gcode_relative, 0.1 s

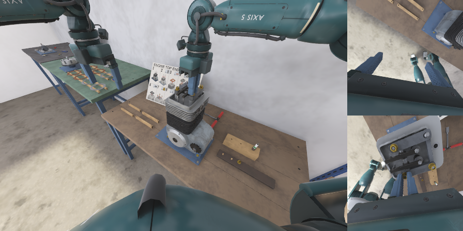R 474 -128 360, 0 0 -100, 63 -78 0, 11. L 525 183 386, 0 0 -100, -46 -89 0, 110. Base. Head -7 43. Camera 112 -10 582, 73 -9 -68, -13 -99 0

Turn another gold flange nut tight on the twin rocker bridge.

T1 G91 G1 X0.0 Y0.0 Z0.0 A-0.1 B-0.1 C-12.9 S7.3
